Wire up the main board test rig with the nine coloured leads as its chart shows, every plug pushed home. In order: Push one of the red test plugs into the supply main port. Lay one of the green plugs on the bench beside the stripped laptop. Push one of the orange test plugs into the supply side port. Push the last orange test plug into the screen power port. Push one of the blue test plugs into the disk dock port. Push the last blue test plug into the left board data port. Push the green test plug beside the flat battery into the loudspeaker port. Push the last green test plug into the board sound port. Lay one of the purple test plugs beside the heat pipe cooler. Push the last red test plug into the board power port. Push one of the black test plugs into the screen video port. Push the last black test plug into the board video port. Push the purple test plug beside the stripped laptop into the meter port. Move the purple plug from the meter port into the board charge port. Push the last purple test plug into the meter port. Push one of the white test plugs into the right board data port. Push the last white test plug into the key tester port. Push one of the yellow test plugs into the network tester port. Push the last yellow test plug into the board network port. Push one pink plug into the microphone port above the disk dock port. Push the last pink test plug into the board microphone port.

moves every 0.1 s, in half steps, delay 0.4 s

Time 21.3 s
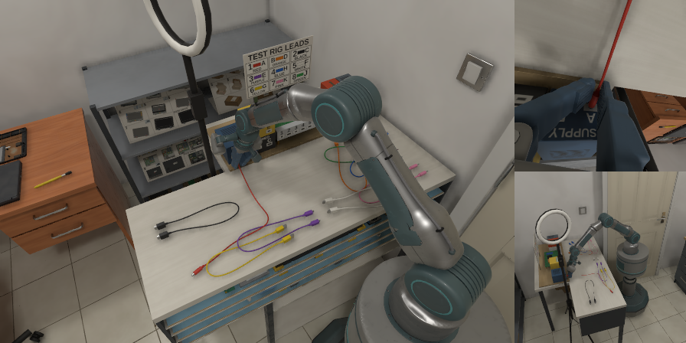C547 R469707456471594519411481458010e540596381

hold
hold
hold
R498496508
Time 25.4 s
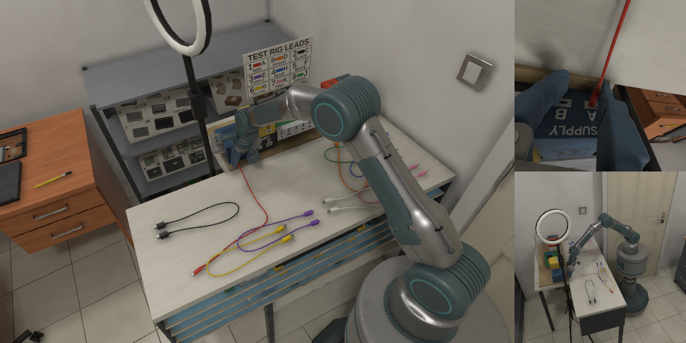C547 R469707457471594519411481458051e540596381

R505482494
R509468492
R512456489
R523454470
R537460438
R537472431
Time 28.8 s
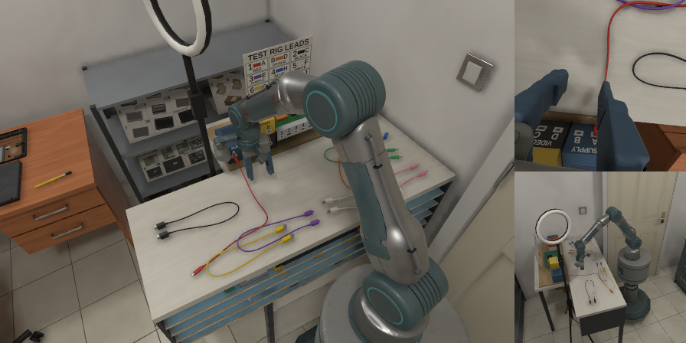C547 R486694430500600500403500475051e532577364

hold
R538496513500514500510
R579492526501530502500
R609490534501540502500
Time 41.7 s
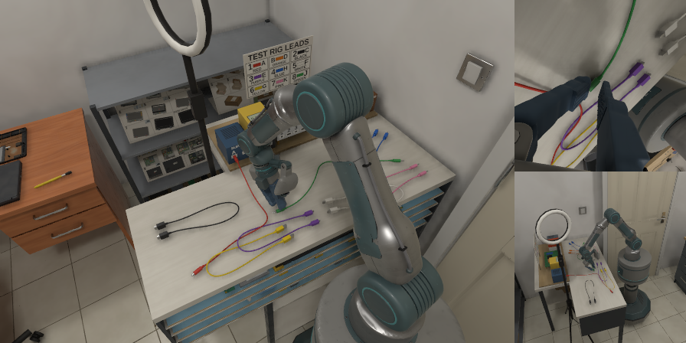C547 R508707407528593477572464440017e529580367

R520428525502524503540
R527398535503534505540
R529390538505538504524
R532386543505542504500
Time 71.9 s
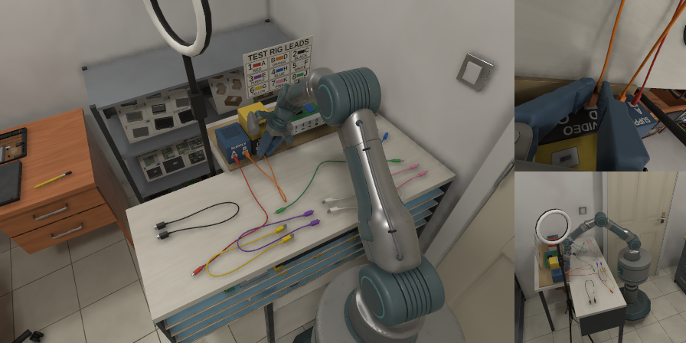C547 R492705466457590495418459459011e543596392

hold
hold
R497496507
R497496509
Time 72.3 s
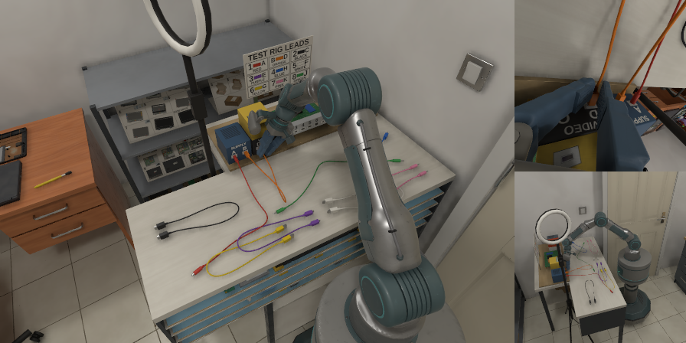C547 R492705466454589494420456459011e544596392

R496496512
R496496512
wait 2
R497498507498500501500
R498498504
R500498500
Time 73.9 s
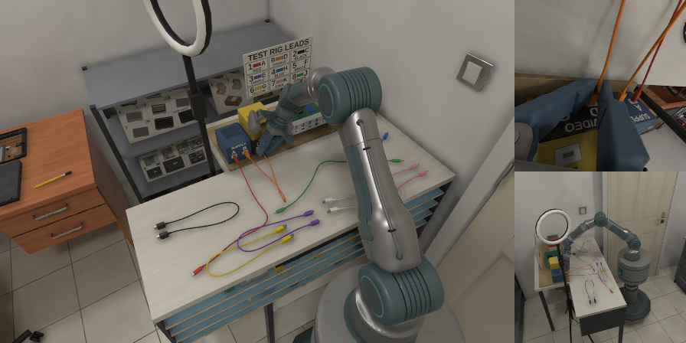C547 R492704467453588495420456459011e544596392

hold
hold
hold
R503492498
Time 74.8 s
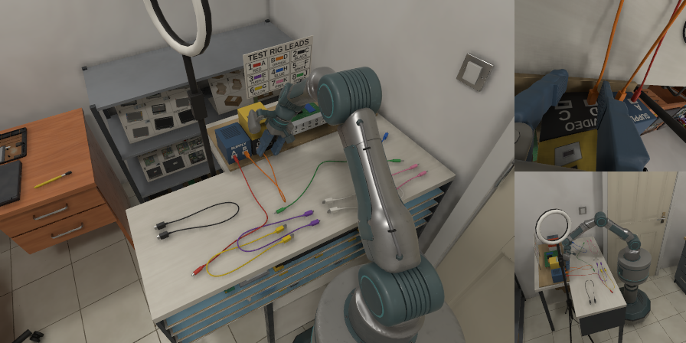C547 R493703467454589495420456459051e544595392

R539472437
R520484462
hold
hold
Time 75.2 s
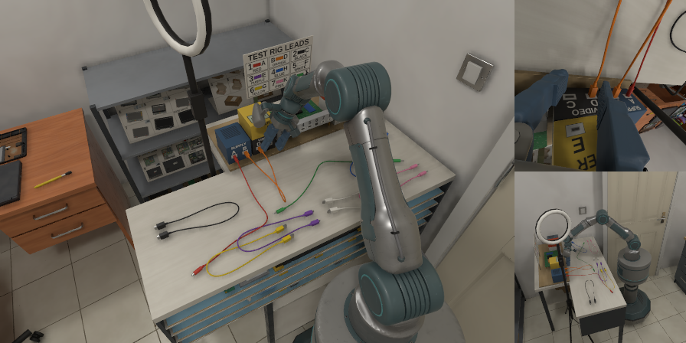C547 R499695462454589495420456459051e548588386

hold
R537494511501510497510
R575492528502522492500
R606492541501530487500
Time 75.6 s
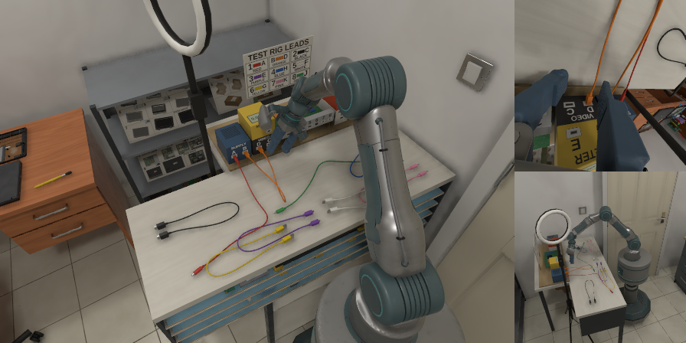C547 R501694458454589495420456459051e549585382

R615492547501532484500
R619490549500534483500
R621488548500536483500
R621492548499536481500
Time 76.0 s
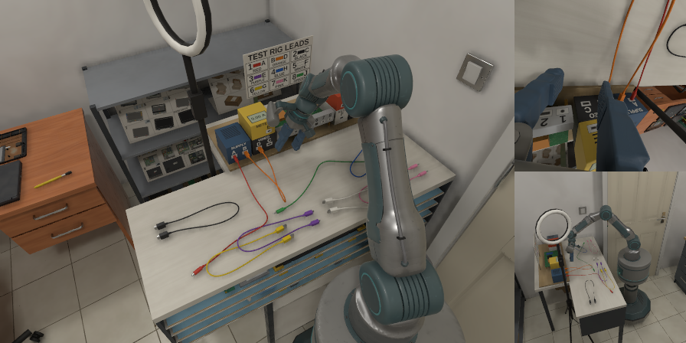C547 R512693462457590500414459468061e552584382

R622494550498536482500
R621502548498536482500
R621510545496536483500
R618518545496536483500
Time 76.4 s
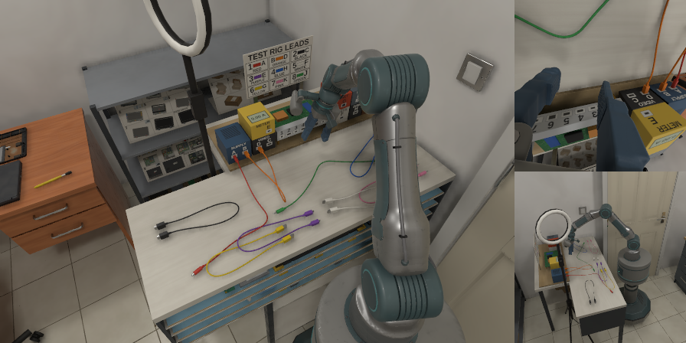C547 R540691474471595509404471494061e562585384

R619524546494536485500
R618526545493536486500
R618526545493536486500
R610524541493534486500
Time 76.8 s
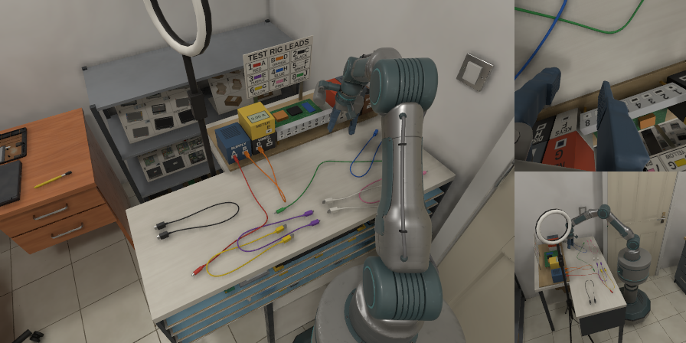C547 R566694485484598512404482521061e570591390

R601522537493530486500
R582518531493524490500
R561512521495518493500
R533506509498512494500
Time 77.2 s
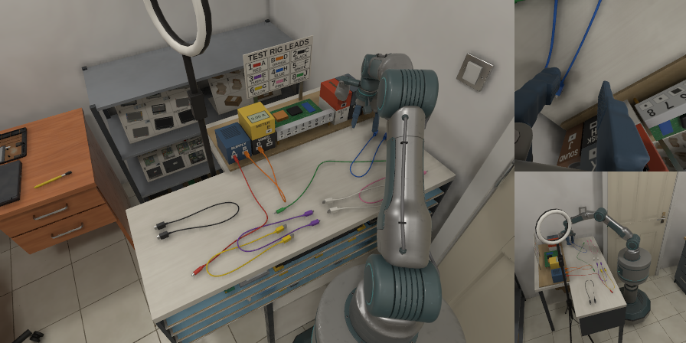C547 R591700495496600508411493545061e578604400

R508500502
hold
hold
hold
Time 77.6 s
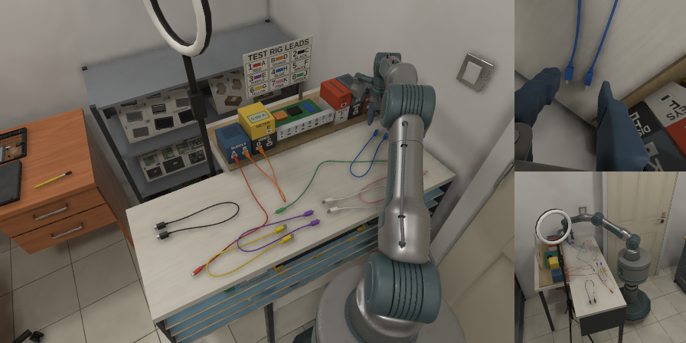C547 R604703500502600503418500558061e583616406

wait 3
R499496496
hold
hold
R498496497
R495502493501498502460
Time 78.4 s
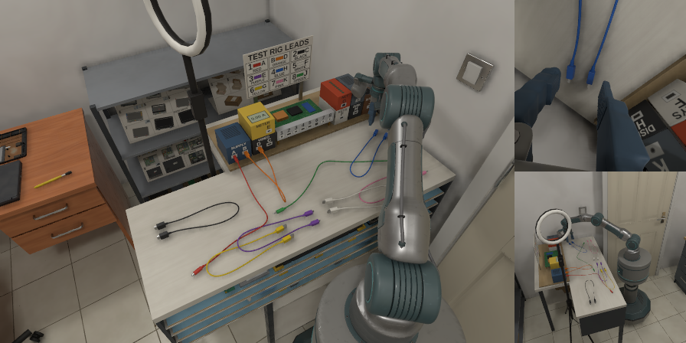C547 R604703500503600503419500558061e583616406

R491514484501498502460
R492522478501496502460
R491520480501496502460
R494520485501498502480
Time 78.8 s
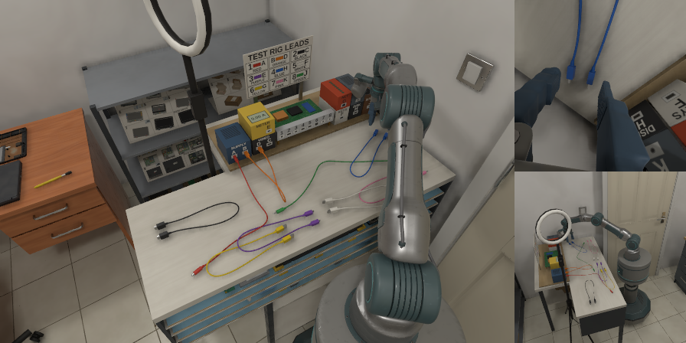C547 R604704500502600504418500558061e583616406

R496522491
R498522497
R499520498
R499512496501500502500
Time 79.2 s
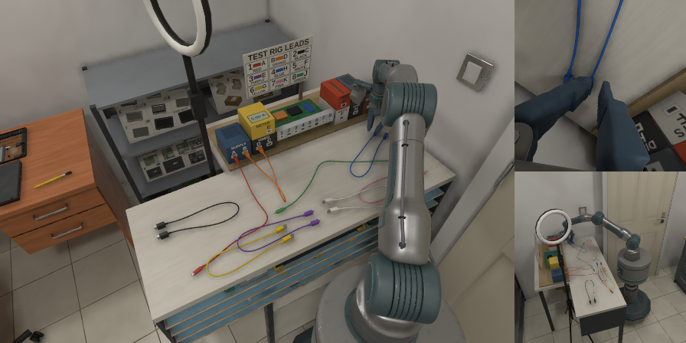C547 R603709496501600504417498556014e583613405

R503502493505500507500
R506502491507500510500
R509502489508500512500
R511506488505500511500
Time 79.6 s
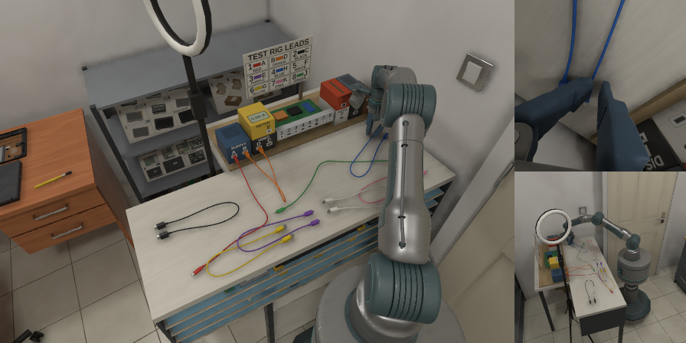C547 R603712496501600505417498556014e583614405

R509508489503500508500
R508510490
R508514490500500500500
R506514491503500505500
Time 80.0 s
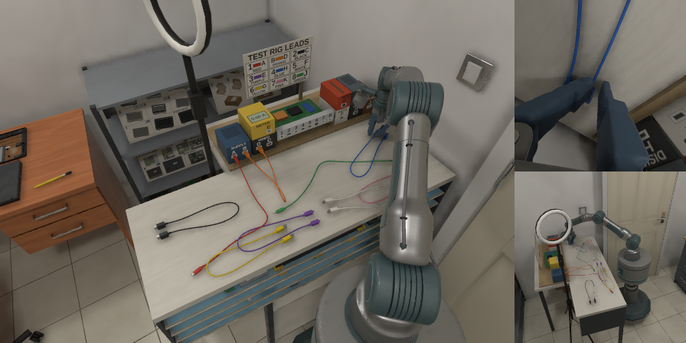C547 R605712495494599510417490555013e586611403

R506512488511500519500
R508510490513500523500
R506508491509500513497
R503508493502500503500
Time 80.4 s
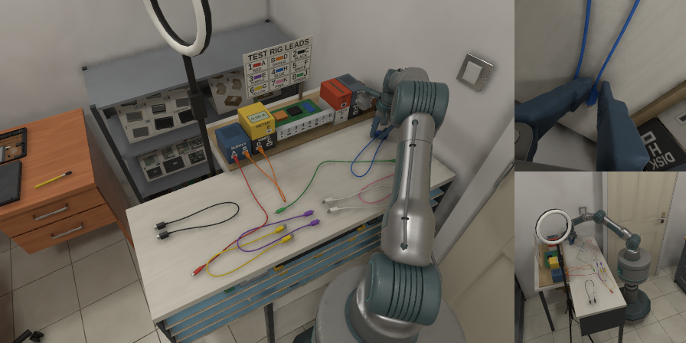C547 R606714494493599510418488555015e587611403

hold
hold
hold
hold
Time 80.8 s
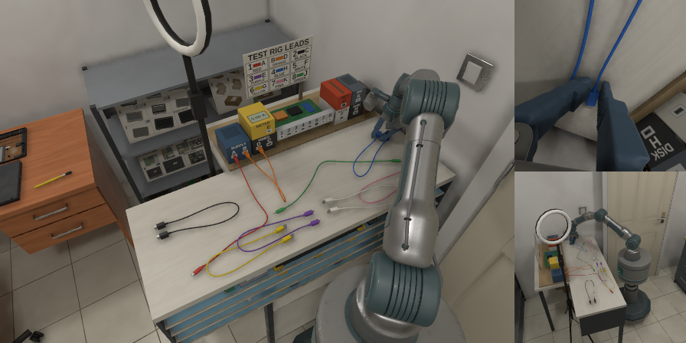C547 R607714493481597518420474554015e592609400

R503508493499500498492
R503508493499500498492
R503508493499500498493
hold
R503502493
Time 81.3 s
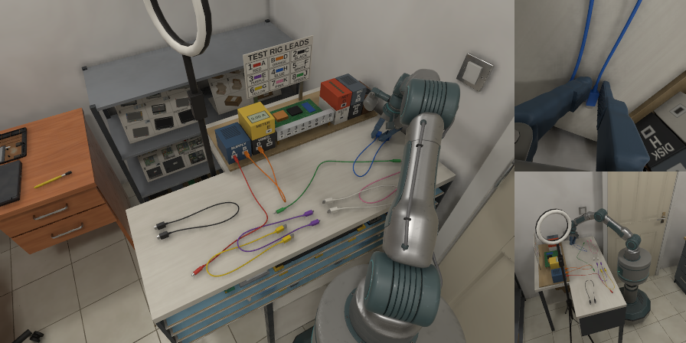C547 R607714493481597518420474554015e592610400

R503492493
R501478494
R501458497
R499450496
R499454496
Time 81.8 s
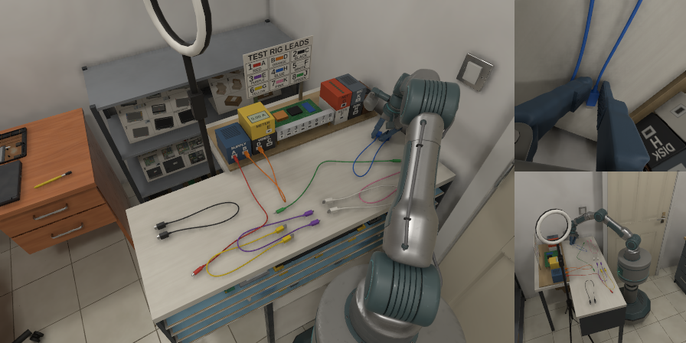C547 R607714493482597517420475554015e592609400

R499470498
R499486498
hold
hold
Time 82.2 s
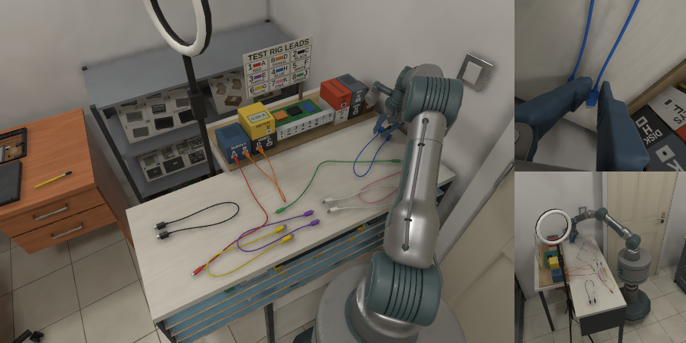C547 R607705493482597517420475554015e591605398

R475486493508490497500
R448476485513478494500
R423466476518470490500
R409462473522464490500
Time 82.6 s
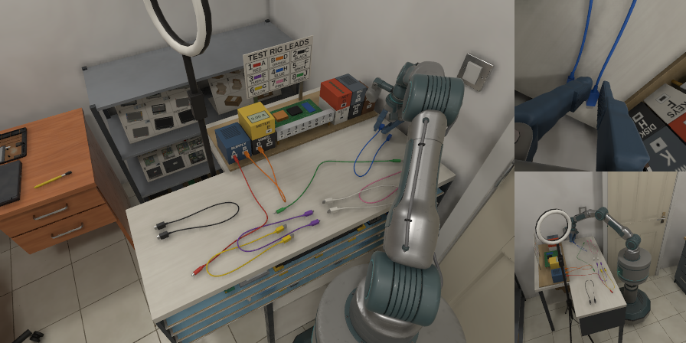C547 R607704493482597517420475554015e591605397

R403460472524462493500
R400462472521460495500
R397472471512456499500
R395482470501452502500
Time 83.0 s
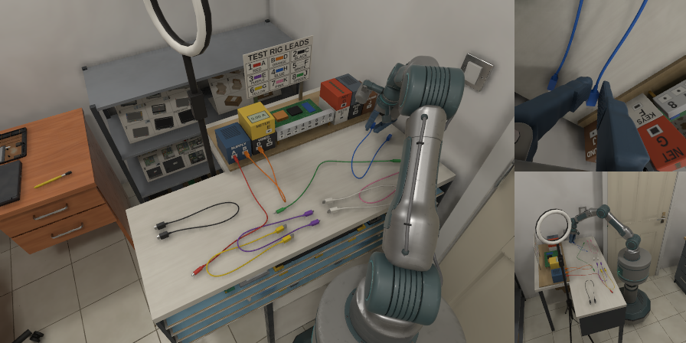C547 R595700490483596524411475537015e585597393

R394494466489448502500
R395504463478446500500
R395510463473446497500
R399514470472446495500
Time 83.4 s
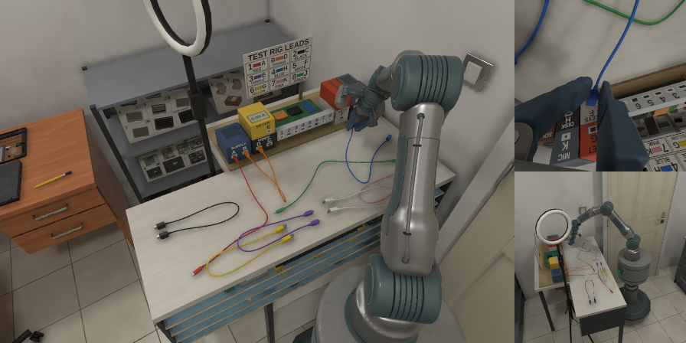C547 R571693483476593529403475501015e574584383

R413522490478456496500
R431528513483470497500
R455528526492486498500
R473522528
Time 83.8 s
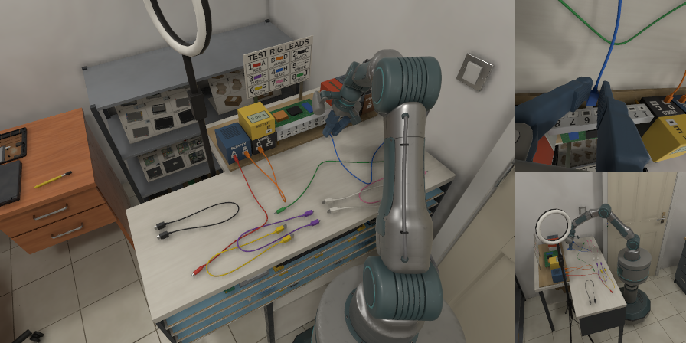C547 R549695476472596503409475467015e566589389

R489510515
R496502505
hold
hold
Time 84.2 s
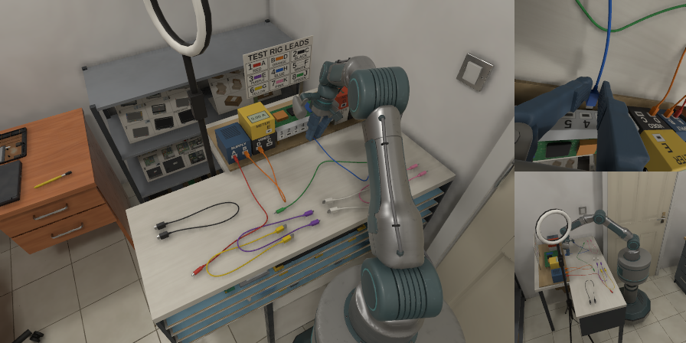C547 R538701481474596491414473457015e560600398

R500496500
R498494504503502501500
R496494508
R494496509501502502500
R494498509
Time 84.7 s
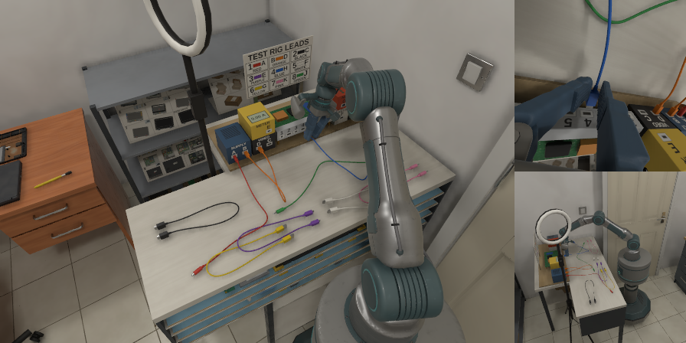C547 R538701482474596492414473457015e560601399

R494498509
R496496508
R495496506
hold
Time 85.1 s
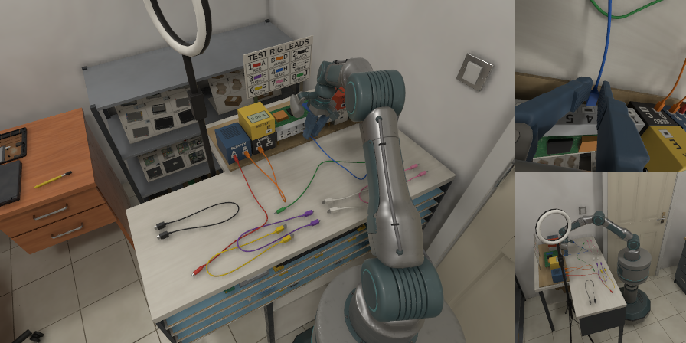C547 R537701484473596493414473458015e560602400

hold
hold
hold
R498496504501500504500
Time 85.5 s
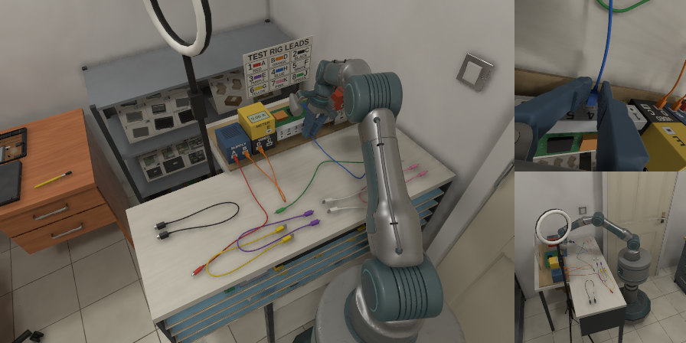C547 R536701485473596493414473458015e559604401

R497496507499500506500
R497496509503500498500
R495498511508500490500
R495496511
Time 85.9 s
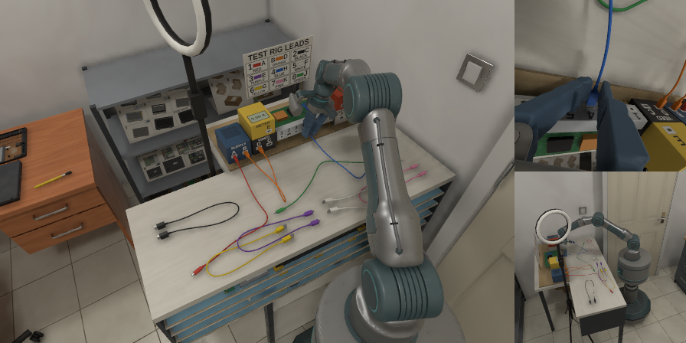C547 R536701485472596493414472458014e559604401

R494496512501500502500
R494496512502500506500
R495496511502500503500
hold
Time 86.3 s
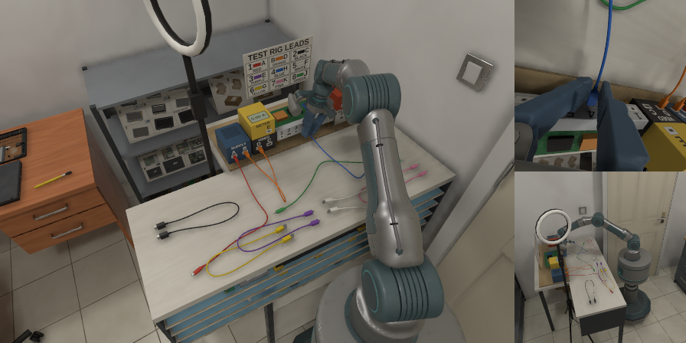C547 R536701486476597494413475457014e558605401

hold
R496496505503500501510
R496496505503500501506
R498498504
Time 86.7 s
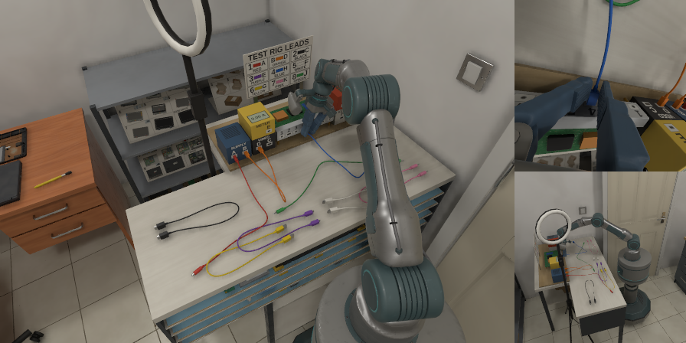C547 R536701487473596493414473457014e559606402

hold
R501498494503502501500
R501502494514504495500
R501506494528506491500
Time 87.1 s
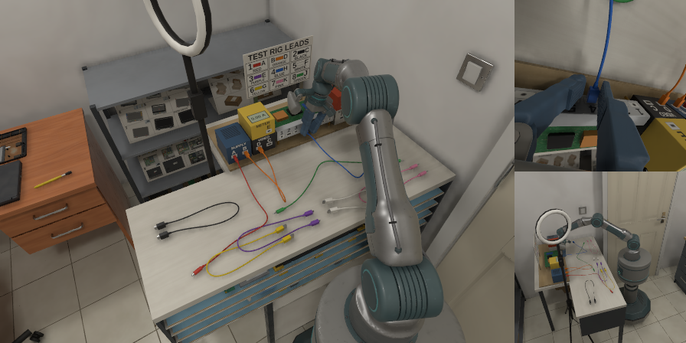C547 R535701488473596493414473457021e559606402

R501508497536506489500
R502508499536504489500
R500508500536504489500
R501506502535502491500
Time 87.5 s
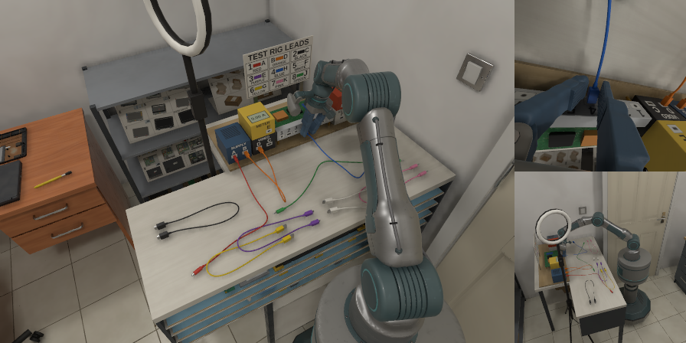C547 R535702488476597504412480457021e558600398

R502502499523502494500
hold
R499496498
hold
